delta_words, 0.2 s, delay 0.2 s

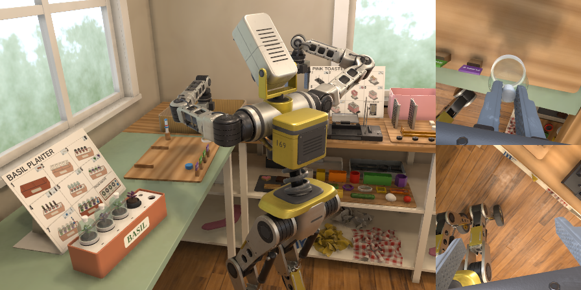R 336 466 1724, 0 100 0, 81 0 58, 110. L -90 621 1723, 1 100 0, 22 0 98, 16. Base. Camera 1583, -2 39 92, 100 6 0

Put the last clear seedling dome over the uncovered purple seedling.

R right 0 L left 33 up 34 near 83 tipnear 1 cw 2 close 16
